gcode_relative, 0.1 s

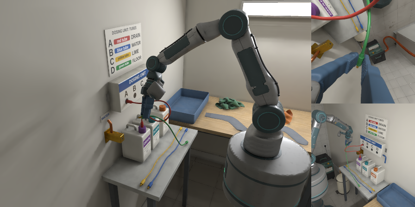R 550 143 1199, 3 42 -91, -75 62 26, 14. Base. Camera 82 971 1712, 40 -81 -43, -90 -44 -1

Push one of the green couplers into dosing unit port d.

G91 G1 X8.4 Y-18.4 Z12.9 A0.9 B1.0 C-2.6 S0.0
